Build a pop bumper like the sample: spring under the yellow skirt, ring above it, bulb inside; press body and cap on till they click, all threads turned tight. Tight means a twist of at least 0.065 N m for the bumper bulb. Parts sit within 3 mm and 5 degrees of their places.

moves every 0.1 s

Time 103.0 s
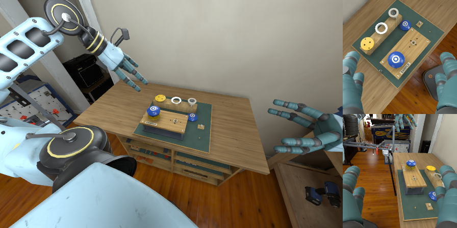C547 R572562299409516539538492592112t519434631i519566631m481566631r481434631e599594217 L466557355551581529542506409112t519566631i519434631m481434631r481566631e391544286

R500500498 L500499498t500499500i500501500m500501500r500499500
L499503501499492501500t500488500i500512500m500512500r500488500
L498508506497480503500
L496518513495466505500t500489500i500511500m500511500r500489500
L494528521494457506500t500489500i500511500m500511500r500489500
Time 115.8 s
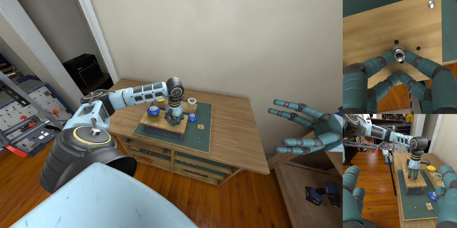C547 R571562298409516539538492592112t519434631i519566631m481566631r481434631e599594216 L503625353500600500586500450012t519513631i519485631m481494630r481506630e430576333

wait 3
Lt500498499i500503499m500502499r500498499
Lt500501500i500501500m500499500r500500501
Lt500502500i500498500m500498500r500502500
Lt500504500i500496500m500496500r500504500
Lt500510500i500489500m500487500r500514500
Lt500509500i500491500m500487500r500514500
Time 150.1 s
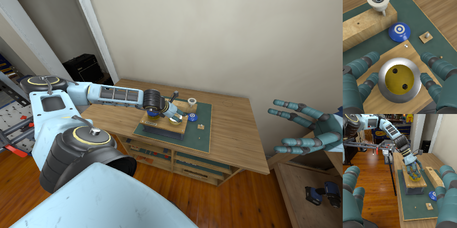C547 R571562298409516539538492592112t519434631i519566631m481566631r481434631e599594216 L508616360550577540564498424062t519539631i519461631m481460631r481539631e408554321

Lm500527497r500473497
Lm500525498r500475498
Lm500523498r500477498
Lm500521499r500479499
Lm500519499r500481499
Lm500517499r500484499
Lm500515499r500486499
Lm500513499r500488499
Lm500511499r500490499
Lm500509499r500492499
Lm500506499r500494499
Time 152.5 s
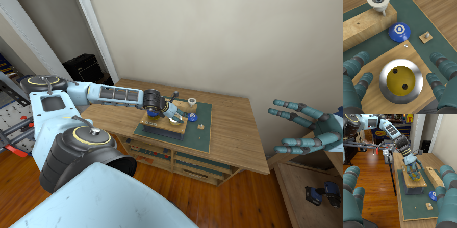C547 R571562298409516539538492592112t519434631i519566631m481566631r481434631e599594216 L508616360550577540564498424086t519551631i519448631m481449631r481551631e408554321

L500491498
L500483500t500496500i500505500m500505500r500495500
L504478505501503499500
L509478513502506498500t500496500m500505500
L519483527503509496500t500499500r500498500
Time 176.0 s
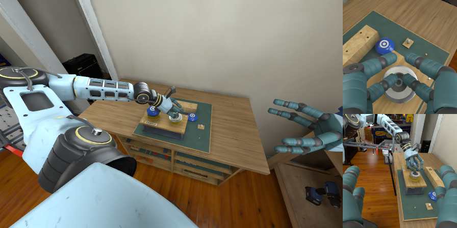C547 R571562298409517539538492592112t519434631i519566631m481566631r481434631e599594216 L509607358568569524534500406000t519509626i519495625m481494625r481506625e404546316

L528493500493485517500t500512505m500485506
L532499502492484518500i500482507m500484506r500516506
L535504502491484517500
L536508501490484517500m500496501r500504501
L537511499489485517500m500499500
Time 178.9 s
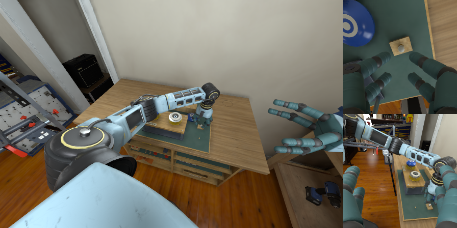C547 R571562298409516539538492592112t519434631i519566631m481566631r481434631e599594216 L544636359500600499582500443026t519521631i519479631m481479631r481521631e471583334

L501524496502501500500
L500522497
L499515498
L499508499500500499500
hold
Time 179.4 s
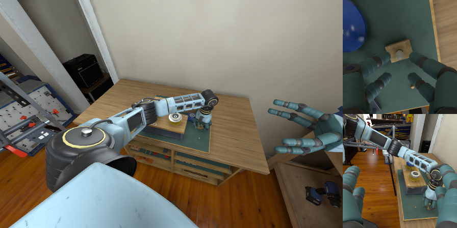C547 R571562298409516539538492592112t519434631i519566631m481566631r481434631e599594216 L544644358500600500582500442026t519521631i519479631m481479631r481521631e472586333

Lt500495500i500505500m500504500r500495500
hold
Lt500495500i500505500m500504500r500495500
Lt500495500i500505500m500504500r500495500
Lt500495500i500505500m500504500r500495500
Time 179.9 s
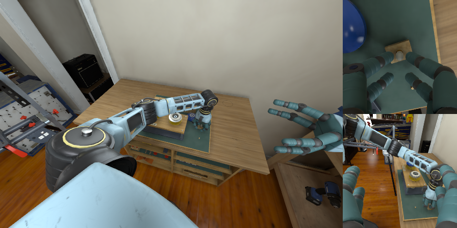C547 R571562298409516539538492592112t519434631i519566631m481566631r481434631e599594216 L544644358500600500582500443015t519515631i519484631m481483631r481516631e471586333

Lt500495500i500505500m500504500r500495500
Lt500495500i500505500m500504500r500495500
Lt500499500i500500499m500504500r500495500
Li500500499m500504500r500495500
Lt500501499m500504500r500495500
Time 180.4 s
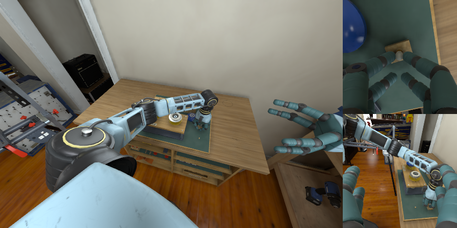C547 R571562298409516539538492592112t519434631i519566631m481566631r481434631e599594216 L544644358500600500582500442009t519512632i519486631m481489631r481509631e471586333

Lm500504500r500495500
Li500500501m500504500
Lt500499500i500501500m500501500r500499499
Lt500494498i500508497m500507497r500492496
Lt500489496i500516493m500515493r500485492
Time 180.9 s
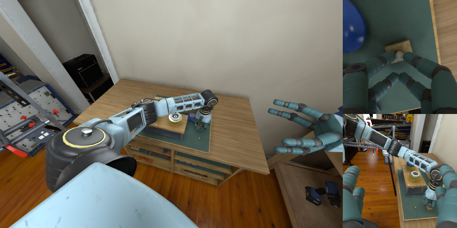C547 R571562298409516539538492592112t519434631i519566631m481566631r481434631e599594216 L544644358500600500582500442010t519512631i519486631m481491631r481506631e471586333

Lt500487494i500519491m500518490r500481489
Lr500482490
hold
Lm500517491
Li500519491
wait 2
L499490499500499500500
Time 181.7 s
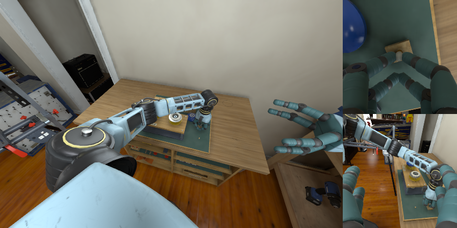C547 R571562298409516539538492592112t519434631i519566631m481566631r481434631e599594216 L544644358500600500582500442005t519510630i519488630m481493630r481504630e471586333

L497480498500497500500
L489466497500493500500
L480457495500488500500
L469452494500485500500
L461451493500483500500
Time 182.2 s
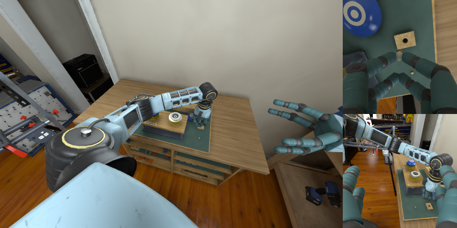C547 R571562298409516539538492592112t519434631i519566631m481566631r481434631e598594216 L539632357501600500588499452005t519509630i519488630m481493630r481504630e465583336

L455452493500482501500
L451454492499481501500e458481507
L448457491499481501500e454478505
L446460491499480501500e450471503
L446467491499479501500
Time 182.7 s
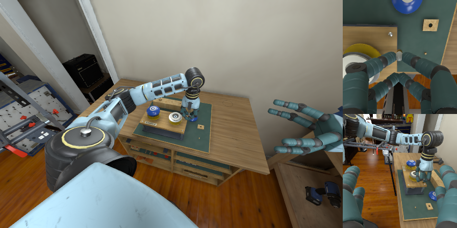C547 R571562298409516539538492592112t519434631i519566631m481566631r481434631e599594216 L521614355501600501597499475005t519509630i519488630m481493630r481504630e447575338

L448474492499479501500
L459487493499481501500
L472498495499485501500
L486503496499490501500
L494503498
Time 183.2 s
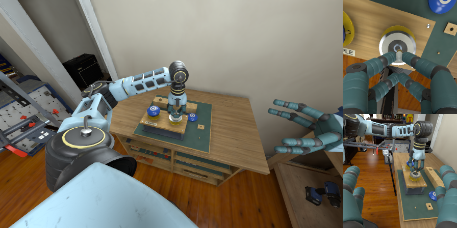C547 R571562298409516539538492592112t519434631i519566631m481566631r481434631e599594216 L506608353500600501600500499005t519509630i519488630m481493630r481504630e433569336

hold
hold
hold
L499500498
L500502498
L500504498500500501500
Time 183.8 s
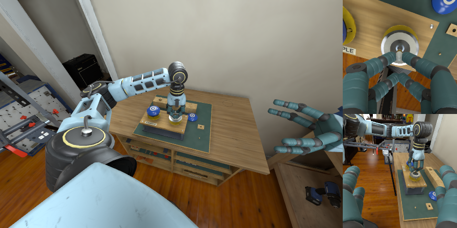C547 R571562298409516539538492592112t519434631i519566631m481566631r481434631e599594216 L505609353500600500600500501005t519509630i519488630m481493630r481504630e432569336

L501506499500500502500
L500507499
L500507499
L500507498500500501500
L500507498
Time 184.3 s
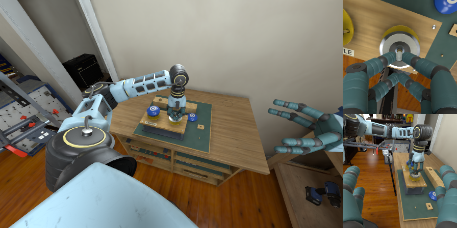C547 R571562298409516539538492592112t519434631i519566631m481566631r481434631e599594216 L505612353498600500600502501005t519509630i519488630m481493630r481504630e433570336

L500507498
L500507499
L499506499
hold
L500499499
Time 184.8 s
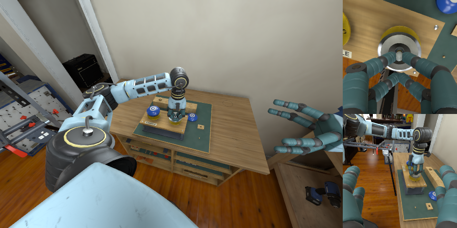C547 R571562298409516539538492592112t519434631i519566631m481566631r481434631e599594216 L505614353497600500600503501005t519510630i519488630m481493630r481504630e433571336

L500499499
hold
hold
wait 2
L499500498500502500500
L497500498500511500500t500486494i500523489m500521488r500478487
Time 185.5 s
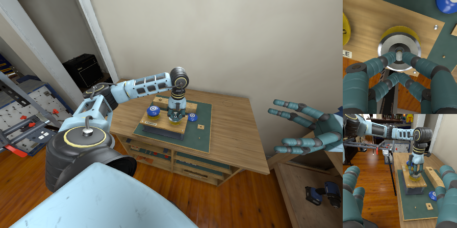C547 R571562298409516539538492592112t519434631i519566631m481566631r481434631e599594216 L506614353497600500600503500005t519510630i519488630m481493630r481504630e433571336

L496500498500523500500t500485493i500524488m500522487r500477486
L494500499500535500500
L493500500500543500500
L492500501500547500500
L492500502500548500500
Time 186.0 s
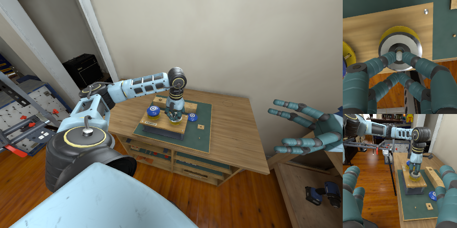C547 R571562298409516539538492592112t519434631i519566631m481566631r481434631e599594216 L503614353498600501587503451005t519510630i519488630m481493630r481503630e431570335

L493500503500548500500
L494500504500548500500
L494500505500549500500
L495500505500549500500
L496500506500549500500
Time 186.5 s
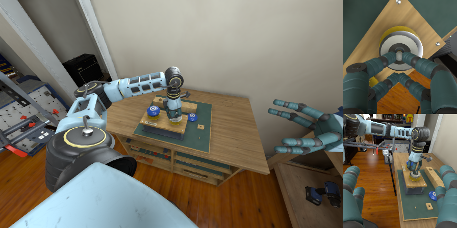C547 R571562298409516539538492592112t519434631i519566631m481566631r481434631e599594216 L501614356499600502537503407005t519510630i519488630m481493630r481503630e428568334

L497500506500549500500
L498499507500549500500
L499499506500547500500
L500499505500541500500
L501499504500533500500
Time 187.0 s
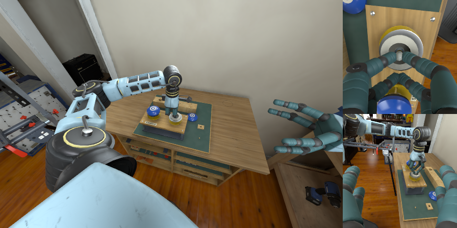C547 R571562298409516539538492592112t519434631i519566631m481566631r481434631e599594216 L501614358500600502475502403005t519510630i519488630m481493630r481503630e428567334

L501499502500522500500
hold
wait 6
L500499498
hold
Li501524487
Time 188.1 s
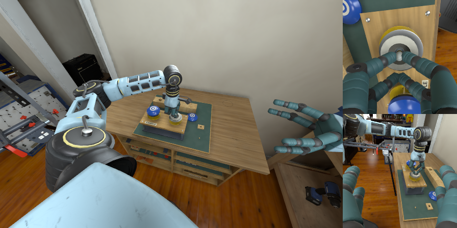C547 R571562298409516539538492592112t519434631i519566631m481566631r481434631e599594216 L501614359501600502462502408005t520509630i519488630m481493630r481503630e428568334

Li501524487
Li501524487
Li501524487
Li502524487
Lt499492497i501513495m500512494r500488494
Lt500501500i500501500m500499500r500499500
Lt500502500i500498500m500498500r500502500
Lt500504500i500496500m500496500r500504500
Lt500510500i500490500m500489500r500515500
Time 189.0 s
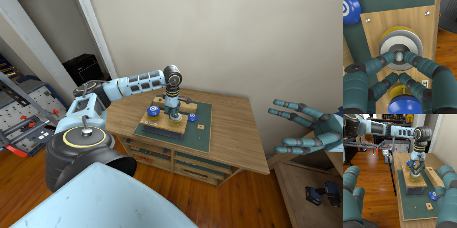C547 R571562298409516539538492592112t519434631i519566631m481566631r481434631e599594216 L501614359501600502462502408012t519513630i519485631m481490631r481506631e428568334

Lt499511500i500489499r500515500
Lt499506501i500494500m500491500
Lt499502501i500499500
hold
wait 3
L500499500499499500500t500501500
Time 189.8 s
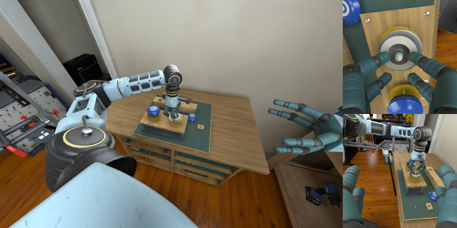C547 R571562298409516539538492592112t519434631i519566631m481566631r481434631e599594216 L501614359501600502462502408026t518521631i519479631m481479631r481521631e428568334

L500499500498498501500t500495500i500505500m500504500r500496500
hold
Lt500495500r500496500
L499498499500499500500t500495500i500505500m500504500r500496500
Lt500495500i500505500m500504500r500496500
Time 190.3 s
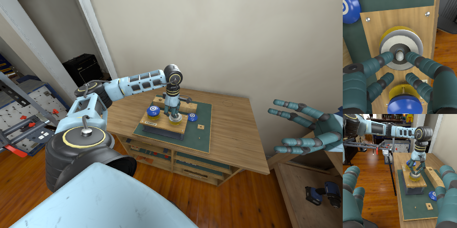C547 R571562298409516539538492592112t519434631i519566631m481566631r481434631e599594216 L501614359500600500463500407015t518515631i519483631m481483631r481516631e429568335

Lt500495500m500504500r500496500
Lt500495500i500505500m500504500r500496500
L500500499t500499500i500505500m500504500r500496500
Li500499500m500504500r500496500
Lt500500499i500499499m500504500r500496500
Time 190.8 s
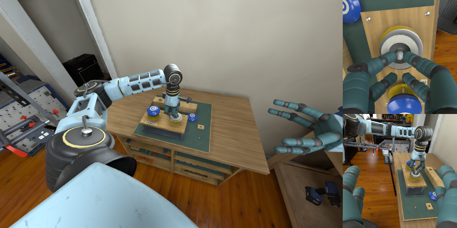C547 R571562298409516539538492592112t519434631i519566631m481566631r481434631e599594216 L501614359500600500464500407008t518512632i519487632m481489631r481511631e429568335

Lm500504500r500496500
Lm500504500r500496500
Lm500504500r500501500
Lt500497499i500504499m500503499r500497499
Lt500491496i500514495m500512494r500487494
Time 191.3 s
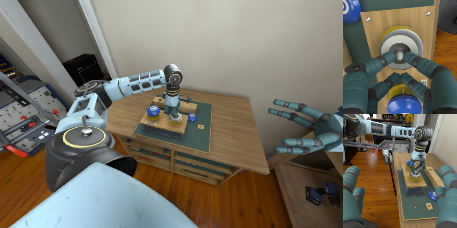C547 R571562298409516539538492592112t519434631i519566631m481566631r481434631e599594216 L501614359500600500464500407008t518512631i519487630m481494631r481508631e429568335

Lt500485493i500522490m500520488r500478488
Lt500484492i500523488m500522486r500477486
L500499498t500484492
Lm500521487
Lt500485493i500522488
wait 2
L500499500500507500500
L501499501500513500500
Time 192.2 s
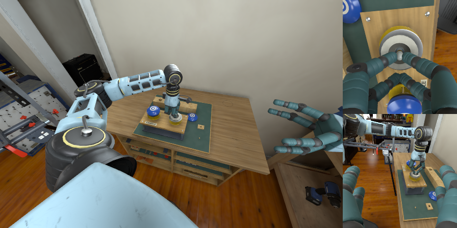C547 R571562298409516539538492592112t519434631i519566631m481566631r481434631e599594216 L501614359500600500463500407005t518510630i519489630m481495630r481505630e429568334

L501500501500519500500
L502500502500521500500
L502500502500521500500
L502500501500521500500
L502500501500521500500
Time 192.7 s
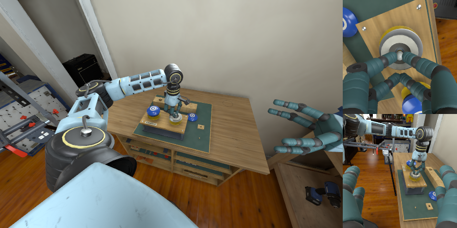C547 R571562298409517539538492592112t519434631i519566631m481566631r481434631e599594216 L502614360500600500439500421005t519510630i519489630m481495630r481505630e430568335

L502500501500520500500
L502500500500514500500
L501500499500508500500
L501500499
hold
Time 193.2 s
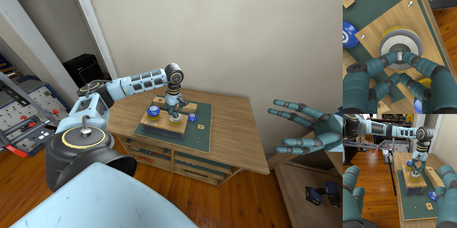C547 R571562298409516539538492592112t519434631i519566631m481566631r481434631e599594216 L502614361500600500426500433004t519510630i519489630m481495630r481505630e430568335

L500500499
hold
Lt500492497i500511495m500511494r500488494
Lt501500500i500499500m500499500r500499500
Lt500502500i500498500m500498500r500502500
Lt500504500i500496500m500496500r500504500
Lt499509500i500491500m500488500r500513500
Lt499511500i500489500
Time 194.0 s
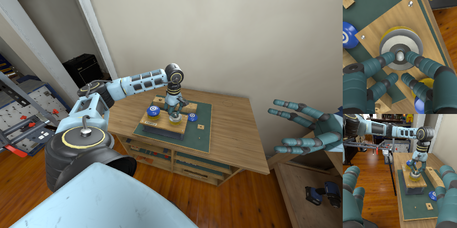C547 R571562298409516539538492592112t519434631i519566631m481566631r481434631e599594216 L502614361500600500425500433017t519517630i519483630m481487630r481513630e430568335

Lt499506501i500494501m500490501r500511501
Lm500494501
hold
hold
hold
L498499498500492500500
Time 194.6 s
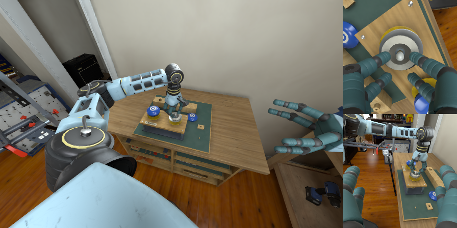C547 R571562298409516539538492592112t519434631i519566631m481566631r481434631e599594216 L502614361500600500426500433026t519521631i519479631m481480631r481520631e430568335

L497499497501484500500
L496499495501473500500
L496499494500465500500
L497499493500460500500
L497499493500460500500
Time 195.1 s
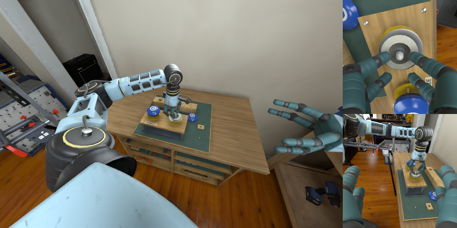C547 R571562298409516539538492592112t519434631i519566631m481566631r481434631e599594216 L501614359500600500459500409026t519521631i519479631m481479631r481521631e429568335

L498499494500465500500
L498499495500472500500t500494500i500505500m500505500r500495500
L499499496500482500500
Lt500494500m500505500r500495500
L500499498500496500500t500494500i500505500m500505500r500495500
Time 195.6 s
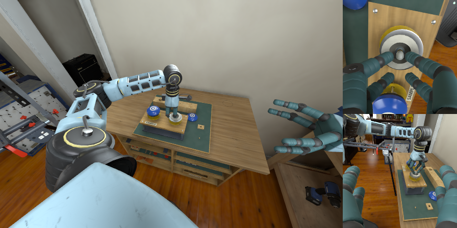C547 R571562298409516539538492592112t519434631i519566631m481566631r481434631e599594216 L501614358500600500488500401015t519515631i519483631m481484631r481516631e428568334

Lt500494500i500504500m500505500r500495500
Lt500494500i500504500m500505500r500495500
Lt500500499i500505500m500505500r500495500
Lm500505500r500495500
Li500499500m500505500r500495500
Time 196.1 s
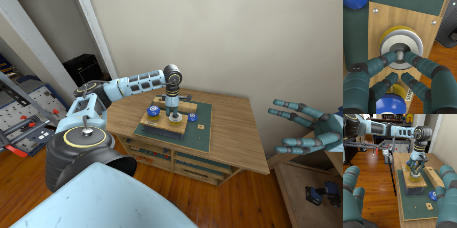C547 R571562298409516539538492592112t519434631i519566631m481566631r481434631e599594216 L501614358500600500489500401009t519513631i519488631m481491631r481509631e428568334

Li500499500m500505500r500495500
Lt500494498i500508497m500507497r500493497
Lt500486494i500522490m500518489r500482489
Lt500479489i500532481m500528480r500472480
Lt500479488i500533479m500529479r500471479
hold
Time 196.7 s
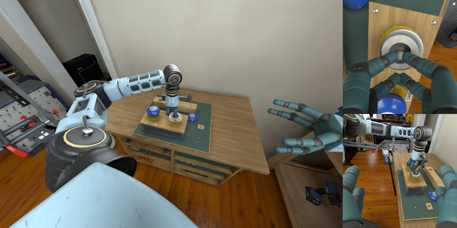C547 R571562298409516539538492592112t519434631i519566631m481566631r481434631e599594216 L501614358500600500489500401004t519510629i519490631m481495630r481505630e428568334

hold
L500500500500508500500t500480490
L500500501500516500500
L501500502500522500500
L501500502500525500500
L502500502500525500500
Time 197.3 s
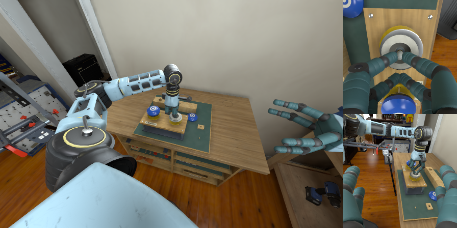C547 R571562298409516539538492592112t519434631i519566631m481566631r481434631e599594216 L501614359500600500470500405004t519510630i519490631m481495630r481505630e429568334

L502500502500524500500
L501500501500517500500
hold
hold
hold
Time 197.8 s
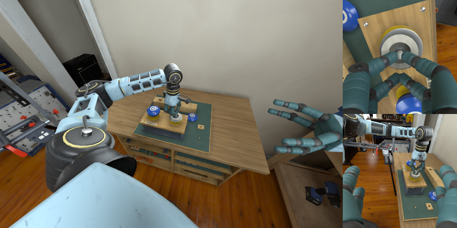C547 R571562298409516539538492592112t519434631i519566631m481566631r481434631e599594216 L501614360500600500450500413003t519509629i519490631m481495630r481505630e429568335

hold
L500499499
hold
Lt499483491i501530481m500526482r500474482
Lt499487494i501524486m500521487r500479487
Lt499491496i501517491m500515492r500485492
Lt500496499i500508497m500506497r500494497
Lt500501500i500499500m500499500r500501500
Lt500502500i500497500m500497500r500503500
Lt500504500i500496500m500495500r500505500
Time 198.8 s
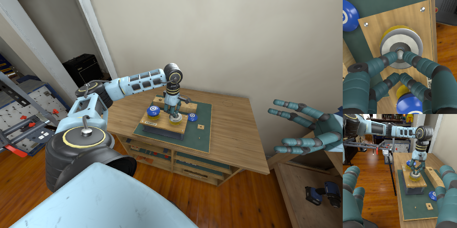C547 R571562298409516539538492592112t519434631i519566631m481566631r481434631e599594216 L501613360500600500450500413007t519512630i519488631m481493630r481507630e429568335

Lt500511500i500490500m500487500r500513500
Lt499513501i500490500m500487501r500513501
Lt499506501i500493500
hold
Lm500498500
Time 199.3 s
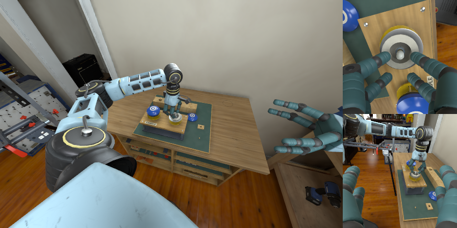C547 R571562298409516539538492592112t519434631i519566631m481566631r481434631e599594216 L501614360500600500450500413027t519522631i519479631m481480631r481520631e429568335

hold
hold
L500488498t500510500i500491500m500490500r500510500
L501477499500497500500t500521500i500479500m500478500r500522500
L506469503499486497500t500531500i500469500m500468500r500532500
L512470508498473495500i500474500
